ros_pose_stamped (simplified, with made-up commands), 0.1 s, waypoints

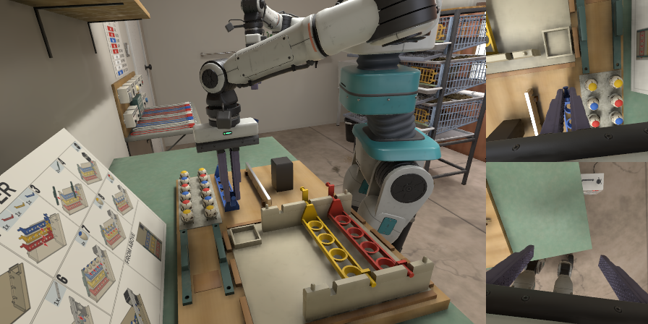R 430 -95 247, 0 0 -100, 0 -100 0, 128. L 447 433 78, 0 0 -100, 94 35 0, 11. Base. Camera 323 987 396, 15 -91 -39, -99 -13 -7
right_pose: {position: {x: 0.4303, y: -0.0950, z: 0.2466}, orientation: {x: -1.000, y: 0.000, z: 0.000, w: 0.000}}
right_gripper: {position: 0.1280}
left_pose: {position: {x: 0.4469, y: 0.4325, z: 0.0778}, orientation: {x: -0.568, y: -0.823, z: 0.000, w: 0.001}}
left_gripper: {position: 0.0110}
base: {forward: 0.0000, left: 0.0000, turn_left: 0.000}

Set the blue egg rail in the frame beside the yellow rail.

right_pose: {position: {x: 0.4295, y: -0.0958, z: 0.2468}, orientation: {x: -1.000, y: 0.000, z: 0.000, w: 0.000}}
left_pose: {position: {x: 0.4468, y: 0.4327, z: 0.0786}, orientation: {x: -0.567, y: -0.824, z: 0.004, w: 0.001}}
left_gripper: {position: 0.0045}
